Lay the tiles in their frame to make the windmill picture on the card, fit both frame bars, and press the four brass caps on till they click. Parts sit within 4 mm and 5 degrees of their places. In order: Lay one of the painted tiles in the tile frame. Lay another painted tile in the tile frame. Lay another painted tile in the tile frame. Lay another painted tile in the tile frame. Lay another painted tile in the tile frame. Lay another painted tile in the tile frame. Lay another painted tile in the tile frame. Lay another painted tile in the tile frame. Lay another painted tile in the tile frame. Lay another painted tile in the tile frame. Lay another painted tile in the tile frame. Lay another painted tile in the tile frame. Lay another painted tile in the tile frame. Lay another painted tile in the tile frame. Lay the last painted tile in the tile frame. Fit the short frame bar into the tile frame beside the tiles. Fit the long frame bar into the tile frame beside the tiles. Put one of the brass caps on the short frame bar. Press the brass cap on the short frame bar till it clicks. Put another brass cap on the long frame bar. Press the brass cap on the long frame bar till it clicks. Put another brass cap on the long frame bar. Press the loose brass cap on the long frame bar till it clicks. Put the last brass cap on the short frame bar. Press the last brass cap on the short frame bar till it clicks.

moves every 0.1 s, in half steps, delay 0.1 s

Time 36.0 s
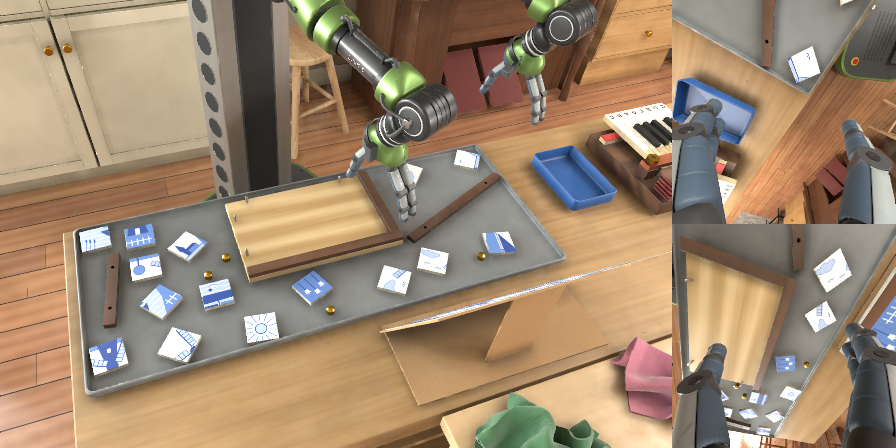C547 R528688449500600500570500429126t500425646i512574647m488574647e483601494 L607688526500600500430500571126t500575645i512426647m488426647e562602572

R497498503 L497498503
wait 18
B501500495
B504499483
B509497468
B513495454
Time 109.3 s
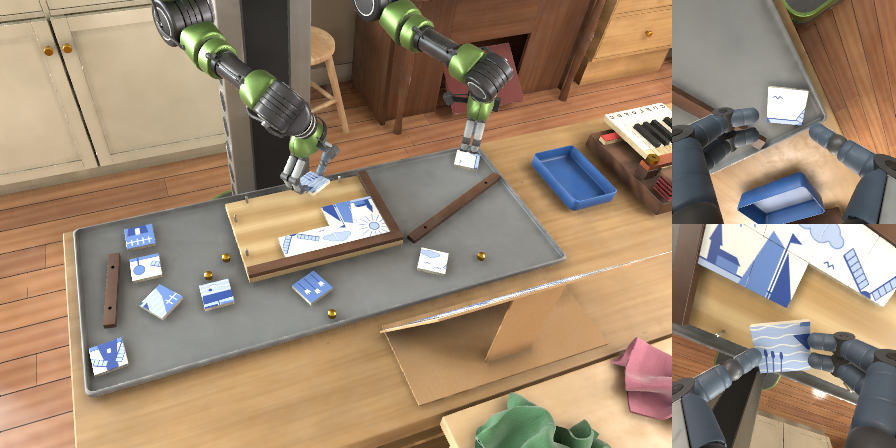C547 R498715482506599492431498427045t500469629i512531631m488531631e424651538 L589716524500600499527501596050t500534631i512467633m488467633e530651574

R579500525512564505500
R547500514508538504500
R521500506
R507500502502506499500
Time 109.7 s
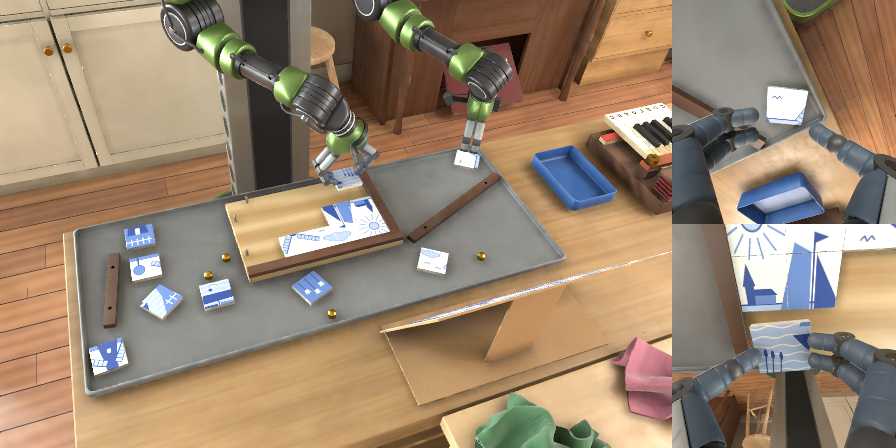C547 R515716488500600500407500464045t500469629i512531631m488531631e430651534 L589716524500600499527501596050t500534631i512467633m488467633e530651574

R501500502499502498500
R498498501
hold
R498502501 L498504501
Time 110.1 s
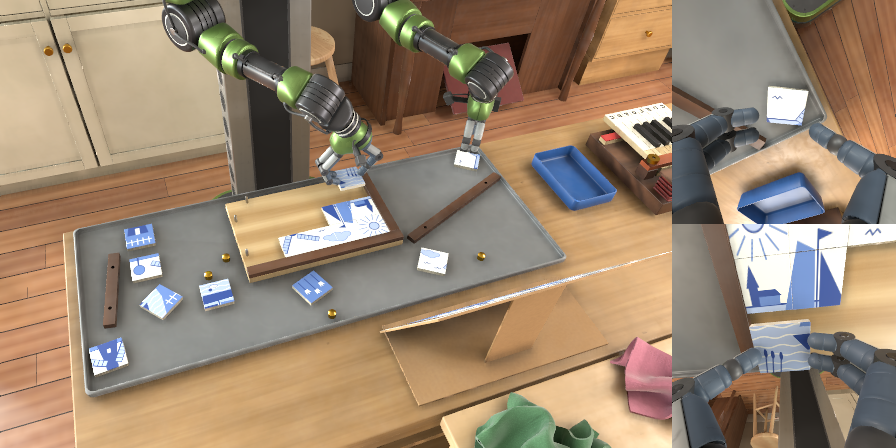C547 R515716488500600500406500466045t500469629i512531631m488531631e430651534 L589716524500600499527501596050t500534631i512467633m488467633e530651574

R498524501 L503532501
R499544503499500498500 L504562501500502500500
R499550503 L504568501
R498540501 L503556501
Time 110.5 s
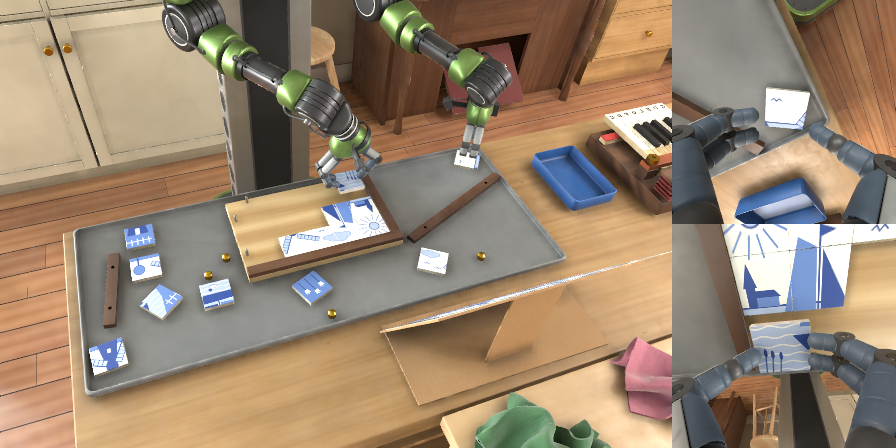C547 R515721488501600500406500466045t500469629i512531631m488531631e431651534 L590723524499600499527501596050t500534631i512467633m488467633e531651572

R499528498 L501538502
R501518496 L499524503
R501508496 L498514501
Rt500508497i500492497m500494498 Lt500496499i500503498m500503498
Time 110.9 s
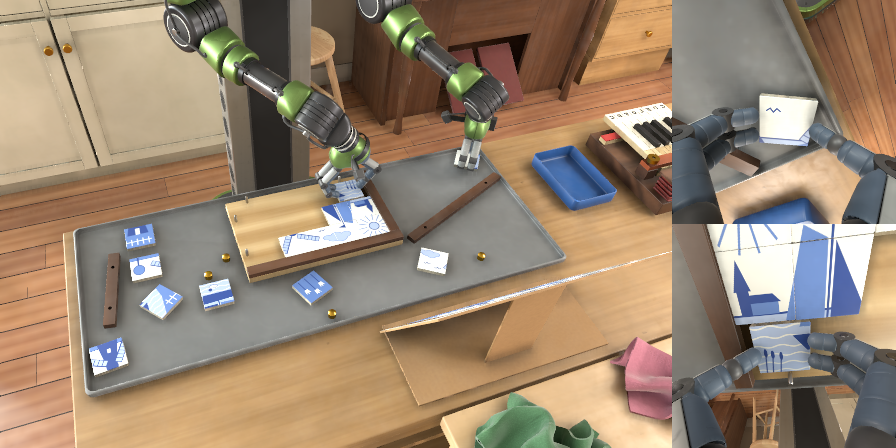C547 R515726487501600500406501466045t500469629i512531631m488531631e432650533 L590730524500600499528501596050t500534631i512467633m488467633e532651571

R498498501499500498500t500503499i500497499m500498499 L498504501t500495499i500504498m500504498
R498494501502500493500t500499500i500501500m500501500
R496492501508500479500t500498501i500502502m500502502 Li500498500m500498500
R496490501513500468500 L498502501t500495499
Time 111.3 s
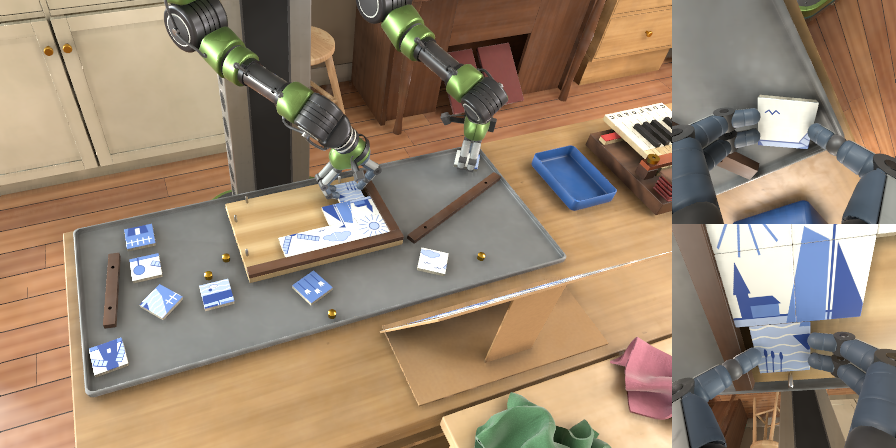C547 R516726487504600500406504466046t500469629i512531631m488531631e431651533 L590731524500600500528500596046t500532630i512469631m488469631e532651571

R503494503512500473500t500498502 L498500501t500496498i500502499m500502499
R512498505 Lt500495498i500504498m500504498
R518500505t500499501 L498498501t500497499i500503499m500503499
R519500506499500498500 L498496501t500496499i500504499m500504499
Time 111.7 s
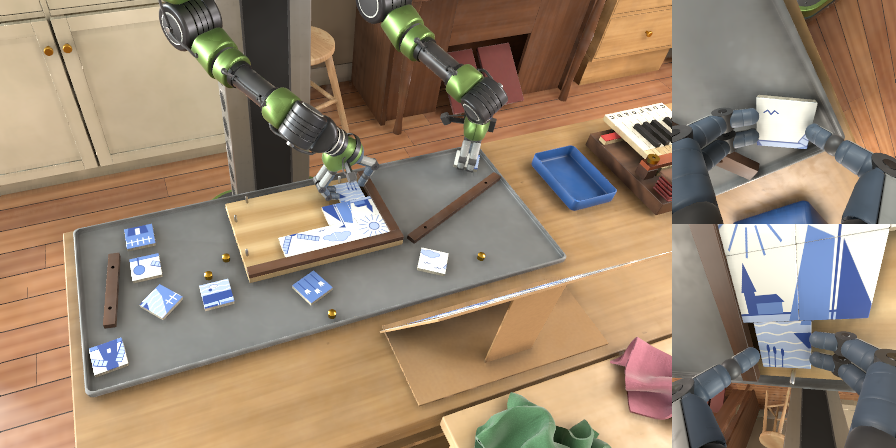C547 R517725487517598506408518466050t500466631i512533632m488533632e429651534 L590731524500600499528501596045t500530629i512468631m488468631e532651571

L498494501t500495499
R506498504 L498492501t500494498i500505499m500505499
R496490501i500500499 L499490503
R492482501 L499488503
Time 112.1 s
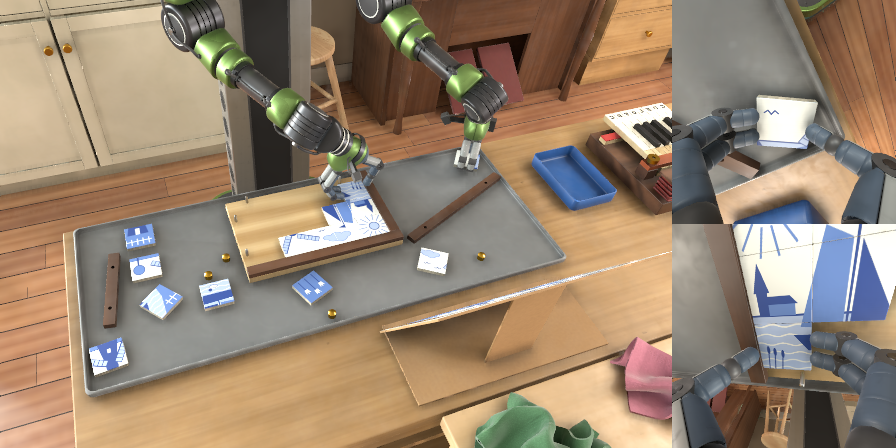C547 R519725488518598506408519466051t500466631i512534633m488534633e430651534 L590730524500600499528501596045t500530629i512468631m488468631e532651571

R490472501m500499499 L499482503t500492497i500506498m500506498
R492466501 L498470501
R494466500 L498454501
R494472500 L498444501t500490496i500508498m500507498
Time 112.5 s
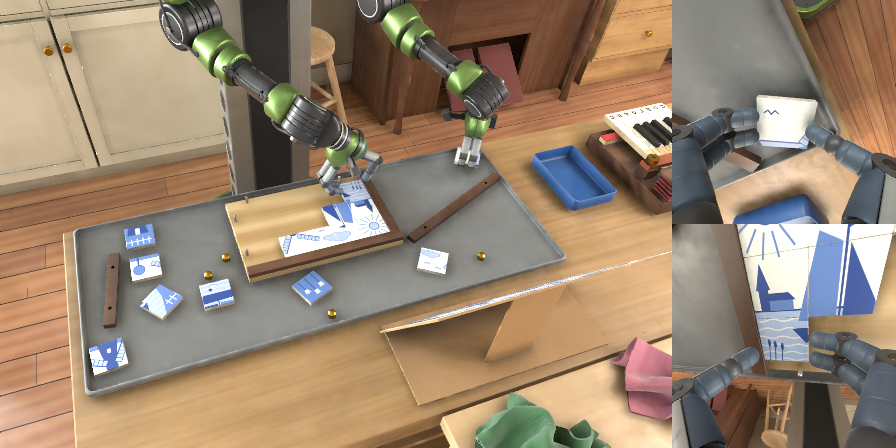C547 R518720488518598506408519466050t500466631i512533632m488533632e428651535 L590726524500600499528501596045t500530629i512468631m488468631e531651572

R496482499 L499444503
L499452503t500489495i500508497m500508497
L498470501
hold
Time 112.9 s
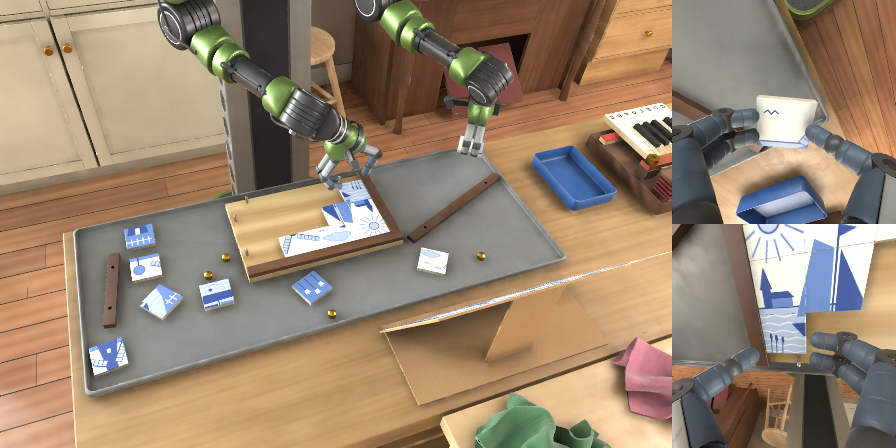C547 R517717488518598506408519466050t500466631i512533632m488533632e428651535 L590718524500600499528501596045t500530629i512468631m488468631e530651573

hold
hold
L499498503
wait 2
R496500501 L496498501
hold
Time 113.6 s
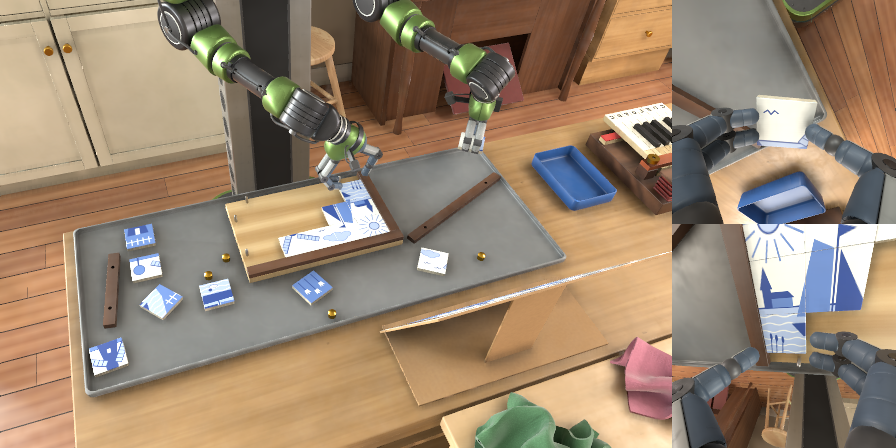C547 R517717488518598506408519466050t500466631i512533632m488533632e428651535 L590716524500600499528501596045t500530629i512468631m488468631e530651573

hold
hold
R495498497 L491488499487496487500
R486496488 L479480494475490474500
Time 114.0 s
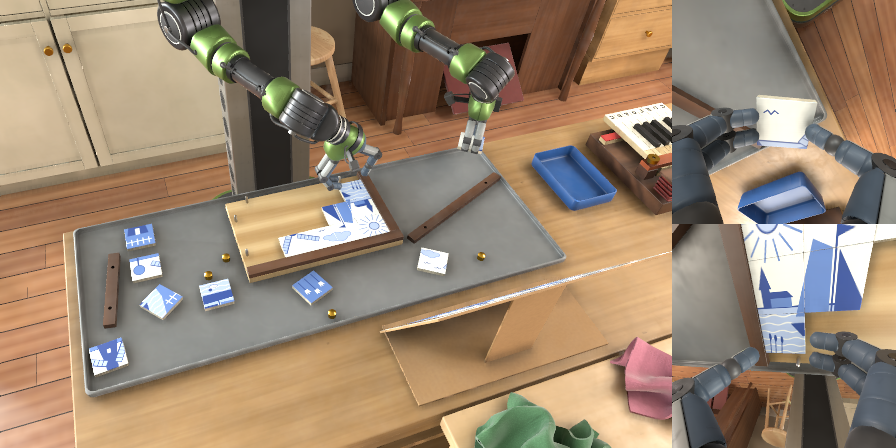C547 R517717488518598506408519466050t500466631i512533632m488533632e428651535 L590716524500600499528501596045t500530629i512468631m488468631e530651573

R466494465499500503500 L451478480467476475500
R441492441497500505500 L424480461463460483500
R417494413498502507500 L395484442459444496500
R400496394499504509500 L374486427455432510500
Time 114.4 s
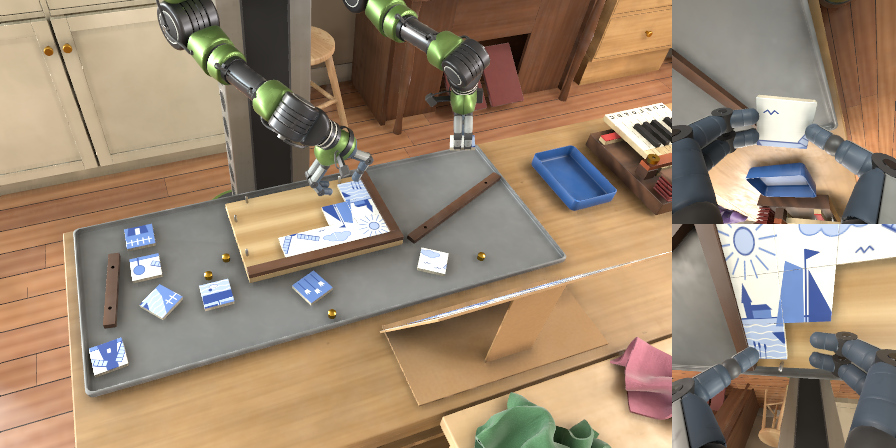C547 R508716478516599505407517466050t500466631i512533632m488533632e427651534 L578712517517596478507521597045t500530629i512468631m488468631e522651585

R392498381497504509500 L362488418460426526500
R388500381497504509500 L357492416468424538500
R385500379495504512500 L357498414481424546500
R383500380497502511500 L358502413491422551500
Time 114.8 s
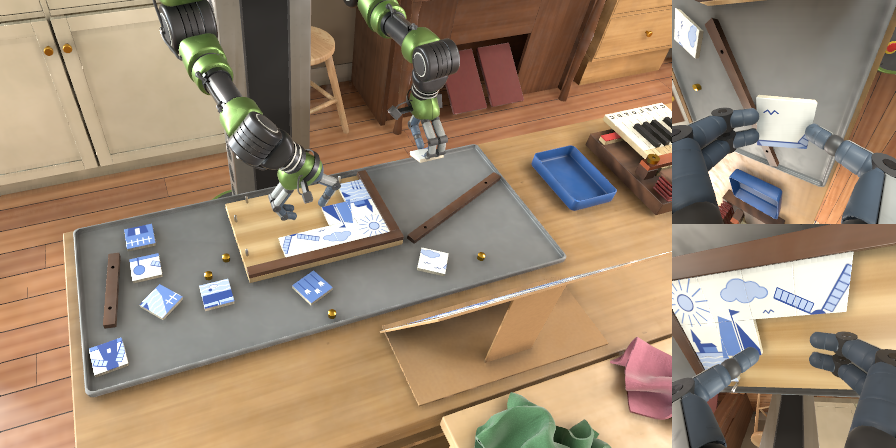C547 R488716457511599504406512469050t500466631i512533632m488533632e429650526 L554711502514593466458537583045t500530629i512468631m488468631e523651587

R385498379495502512500 L358506411504418551500
R385498378495500512500 L357510410515414548500
R387498379495498512500 L355514408530408541500
R388498383497496509500 L355516408538404532500
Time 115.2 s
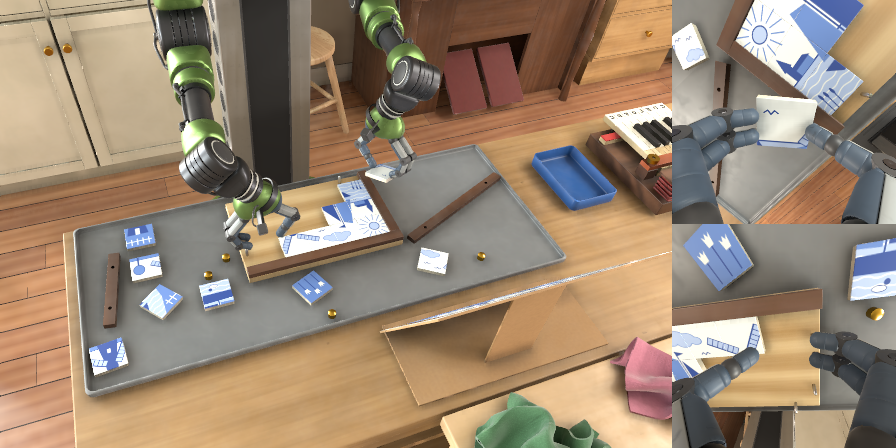C547 R468717435505600502405505469050t500466631i512533632m488533632e429646511 L528713486504597478415515550045t500530629i512468631m488468631e526651574

R401498395497496509500 L355512410533400523500
R417498413496496508500 L357508414524398515500
R444496443498496507500 L370504424514404510500
R467496471 L392502438508418506500
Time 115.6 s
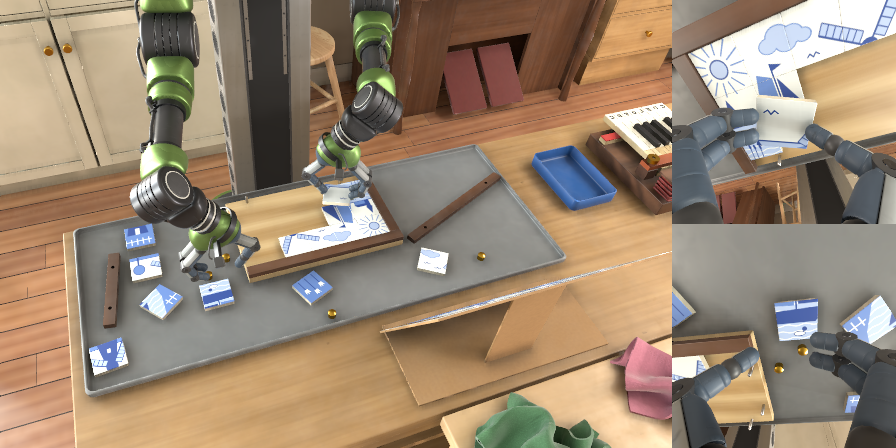C547 R452717418501600500406501466050t500466631i512533632m488533632e427640496 L503716471502600498400502492045t500530629i512468631m488468631e524649560

R486496490499498503500 L428500458504444505500
L458498474499466504500
hold
L494498496498494501500
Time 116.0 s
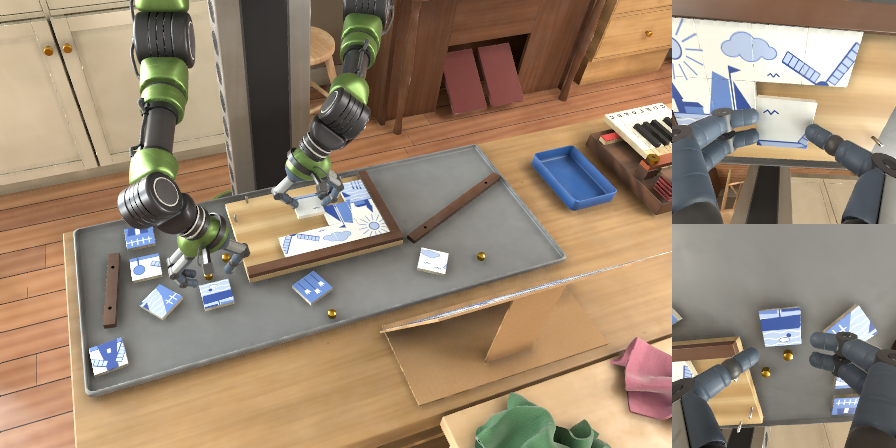C547 R450717416500600500406500465050t500466631i512533632m488533632e426639494 L493716465500600500406500466045t500530629i512468631m488468631e522648556

hold
hold
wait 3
R503498503 L504500501
hold
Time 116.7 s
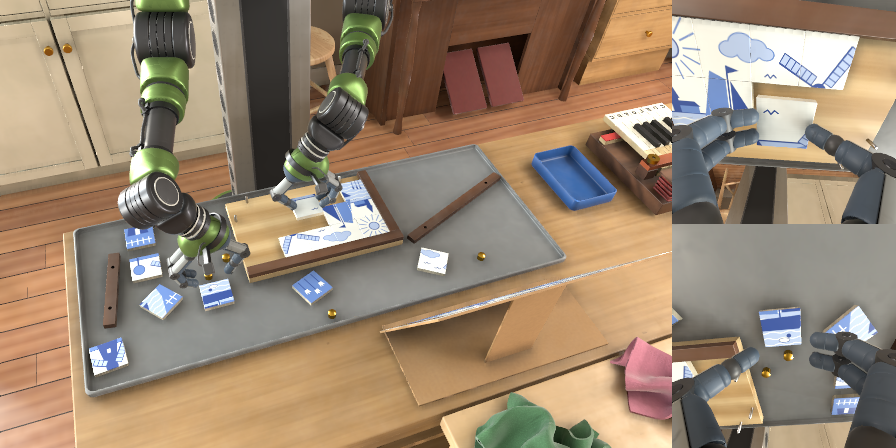C547 R450716416500600500406500466050t500466631i512533632m488533632e426639494 L493716465500600500406500466045t500530629i512468631m488468631e522648556

hold
hold
hold
R501530502 L501520502
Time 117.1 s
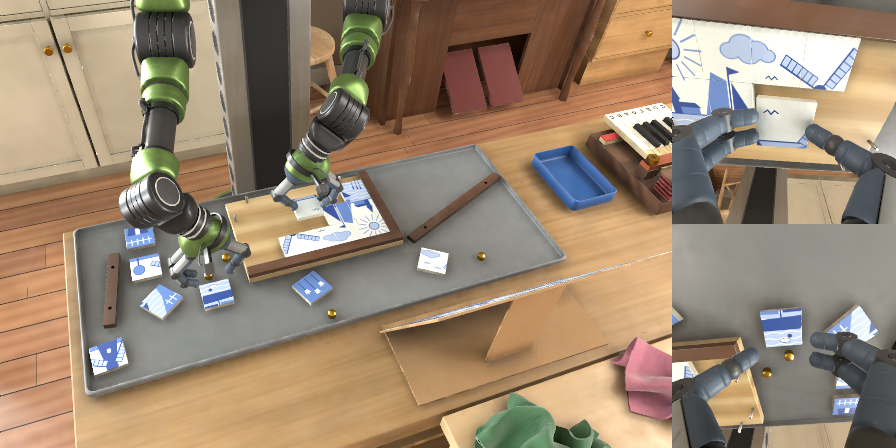C547 R450717416500600500406500466050t500466631i512533632m488533632e426639494 L493716465500600500406500466045t500530629i512468631m488468631e522648556

R503560501498500501500 L501542502
R503568501 L501550502
R503554501 L503542501
R501536502 L502528499
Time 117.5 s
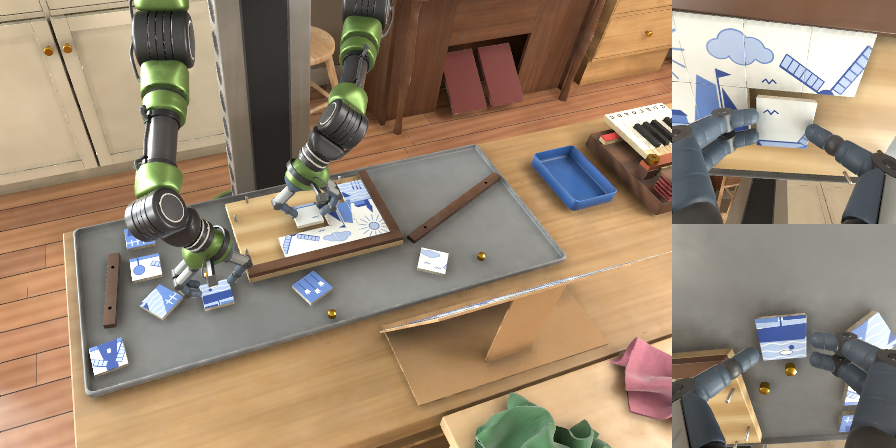C547 R451727416499600500406499466050t500466631i512533632m488533632e427636489 L493724464500600500406500466045t500530629i512468631m488468631e522648554

R499524504 L503516497
R499514504 L501506497
R501506502t500504499i500495499m500496499 L502502499t500492497i500507498m500507498
Rt500505499m500495499 L500498500499498498500t500497499i500503499m500502499
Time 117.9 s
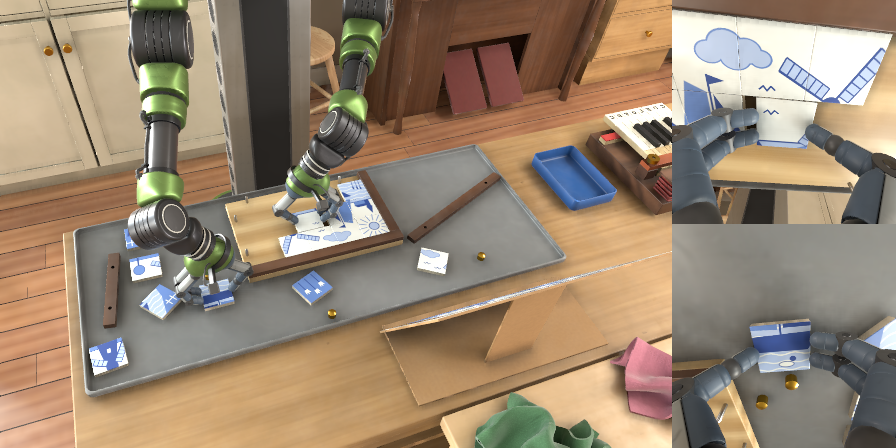C547 R451731416499600499406499466049t500467630i512533632m488532632e427635487 L494726464500600500406500466045t500530629i512468631m488468631e522647553

R501502502i500495499m500500499 L498496501502498493500t500501500i500499501m500499501
Ri500501500m500501500 L494492500506500481500t500502500i500498503m500498503
Rt500502499i500499500m500499500 L489492499512500471500
R499502504t500506498i500496499m500496499 L491496499509500476500t500504502i500500501m500501500
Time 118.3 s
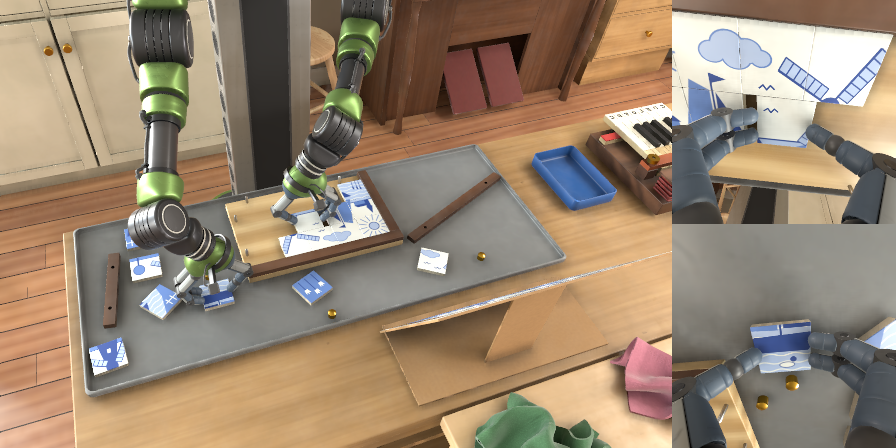C547 R451730416500600499406499466045t500470629i512532631m488532631e427634487 L493725464510599503407510465048t500531629i512466633m488466633e520646550

R499500504t500510496i500492498m500492498 L498500501506500487500i500501499m500501499
R499498504t500511495 L510500505
R499496504i500491497m500491497 L520500508
L524498509
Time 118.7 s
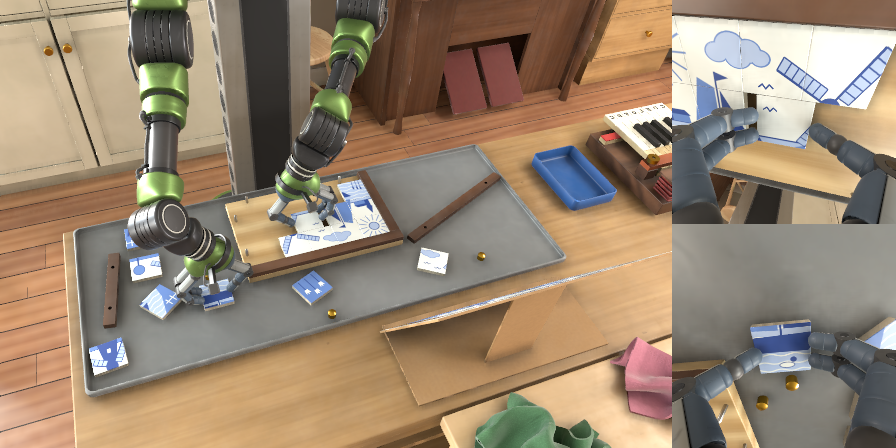C547 R451730416499600499406499466045t500470629i512532631m488532631e427635487 L494726464515599506407517466050t500534631i512467632m488467632e519646549

R501492504 L521498508
R501490502 L514498506
R501488502
R501480502 L501492502
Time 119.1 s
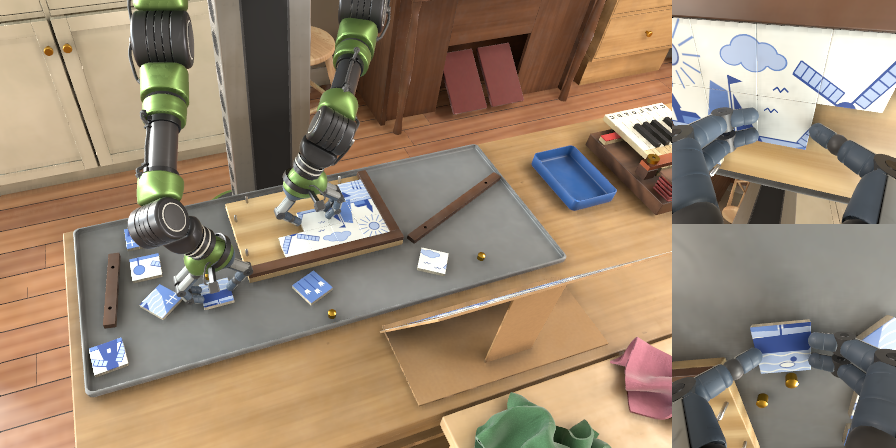C547 R451729416499600499406499466045t500470629i512532631m488532631e427635488 L497725465515599506407516466050t500534631i512467632m488467632e520646550

R501468502 L494482502
R501452502 L492470502
R501444504 L492464502
R501444504 L494466502
